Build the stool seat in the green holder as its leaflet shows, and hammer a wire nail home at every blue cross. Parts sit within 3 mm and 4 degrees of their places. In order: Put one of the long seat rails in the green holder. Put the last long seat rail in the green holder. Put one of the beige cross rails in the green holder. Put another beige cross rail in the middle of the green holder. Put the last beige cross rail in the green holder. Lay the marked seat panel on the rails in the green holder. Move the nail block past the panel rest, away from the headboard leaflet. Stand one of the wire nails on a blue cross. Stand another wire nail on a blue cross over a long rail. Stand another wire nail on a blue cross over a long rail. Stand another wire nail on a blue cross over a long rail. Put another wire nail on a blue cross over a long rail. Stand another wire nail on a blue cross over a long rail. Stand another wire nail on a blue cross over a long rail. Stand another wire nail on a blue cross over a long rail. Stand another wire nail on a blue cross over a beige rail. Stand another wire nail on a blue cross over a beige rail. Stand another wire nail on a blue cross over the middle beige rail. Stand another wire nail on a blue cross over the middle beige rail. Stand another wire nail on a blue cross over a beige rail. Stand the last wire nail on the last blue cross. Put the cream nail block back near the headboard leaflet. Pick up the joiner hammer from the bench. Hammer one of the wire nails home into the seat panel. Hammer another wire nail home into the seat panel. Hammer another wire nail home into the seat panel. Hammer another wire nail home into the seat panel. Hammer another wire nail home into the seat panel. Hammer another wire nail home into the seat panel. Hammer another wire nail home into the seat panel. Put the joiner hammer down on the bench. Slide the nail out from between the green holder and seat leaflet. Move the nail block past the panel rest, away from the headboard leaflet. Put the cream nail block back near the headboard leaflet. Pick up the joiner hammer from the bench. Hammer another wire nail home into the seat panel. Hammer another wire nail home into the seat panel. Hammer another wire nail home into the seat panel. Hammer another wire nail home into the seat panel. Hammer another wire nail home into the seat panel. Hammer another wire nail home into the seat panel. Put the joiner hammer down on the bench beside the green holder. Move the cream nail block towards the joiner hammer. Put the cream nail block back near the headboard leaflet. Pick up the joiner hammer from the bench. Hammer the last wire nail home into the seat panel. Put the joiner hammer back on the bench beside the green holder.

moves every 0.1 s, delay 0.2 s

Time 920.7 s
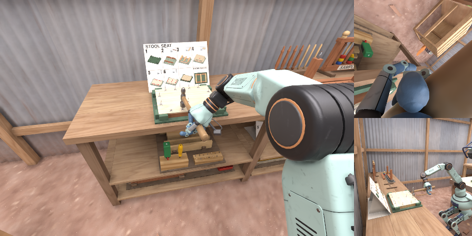C538 R502599362433572484433431471027t500499636i485489578m538478558e548530291 E490538

R500522505494500500500
R498429497514500501500
R499484496499500500500
R503572502483500499500
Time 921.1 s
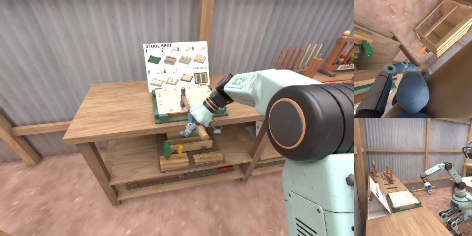C538 R502599362433572483433431471027t500499636i484489578m538478558e548530291 E490538

R500521505494500500500m441528461
R498428497514500500500
R498484495499499500500
R503572502483500500500
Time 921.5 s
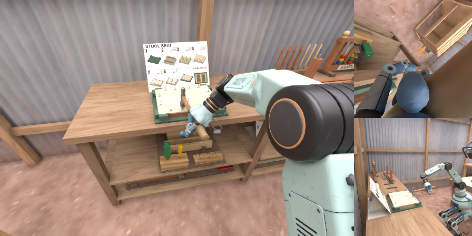C538 R502599362433572484433431471027t500499636i485490578m538478558e548530291 E490538

R501520505494500501500
R499427497514500500500
R498483495499500500500
R503573501482500499500
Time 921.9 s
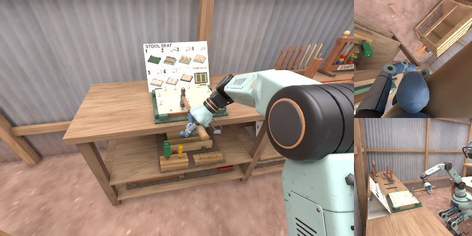C538 R502599362432572484434431471027t500499636i485490578m538478558e548530291 E490538

R501521505494500500500
R498427497514500500500
R498484495499500500500
R503572502483500499500
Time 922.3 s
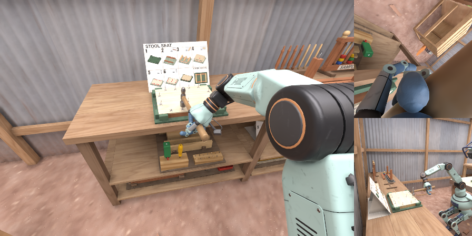C538 R502599362433572484434431471027t500499636i485490578m538478558e548530291 E490538

R501520505494500500500
R499427497514500500500i530524443
R498484496499499500500
R502572501483500500500
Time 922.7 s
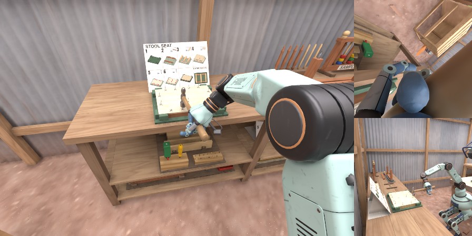C538 R502599362433572484433431471027t500499636i485490578m538478558e548530291 E490538

R500521504494500501500
R499427497514500500500
R499483496499500500500
R503571501483500499500
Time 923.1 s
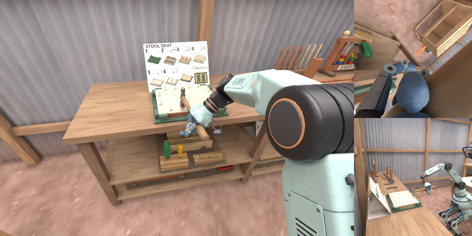C538 R502599362433572483434431471027t500499636i485490578m538478558e548530291 E490538

R500522504494500500500
R498428497514500500500
R498483496499499500500
R503571502483500499500
